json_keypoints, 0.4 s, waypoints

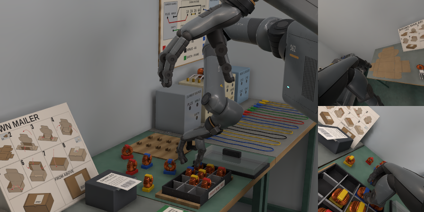R 361 -286 79, 7 -4 -100, 79 -61 8, 30, tips 17 23 124, 26 70 125, 6 69 125, -13 41 63. L 494 352 503, 0 0 -100, -100 0 0, 96, tips 17 13 122, 29 -106 123, 6 -107 125, -18 -107 121. Base. Camera 690 1203 687, -14 -95 -27, -99 14 1
{"right": {"points": [351.6, -281.5, 198.6, 340.7, -271.2, 76.9, 380.4, -301.8, 81.2], "thumb": [17.0, 22.5, 123.6], "index": [25.6, 69.6, 125.2], "middle": [5.6, 69.0, 125.0], "ring": [-13.2, 40.6, 63.1]}, "left": {"points": [493.8, 351.9, 623.0, 435.7, 351.9, 503.0, 551.7, 351.8, 502.9], "thumb": [16.8, 12.7, 122.0], "index": [29.1, -106.0, 123.5], "middle": [5.6, -106.9, 124.6], "ring": [-18.0, -107.0, 121.0]}, "base": [0.0, 0.0, 0.000]}

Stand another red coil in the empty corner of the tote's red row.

{"right": {"points": [400.7, -342.8, 221.1, 391.4, -331.4, 99.6, 424.9, -365.9, 103.4], "thumb": [16.5, 24.4, 123.7], "index": [26.0, 70.2, 125.2], "middle": [5.6, 69.3, 125.0], "ring": [-13.2, 40.0, 66.4]}, "left": {"points": [493.5, 351.9, 623.1, 435.4, 352.0, 503.1, 551.4, 351.9, 503.1]}, "base": [-0.1, -0.1, 0.000]}
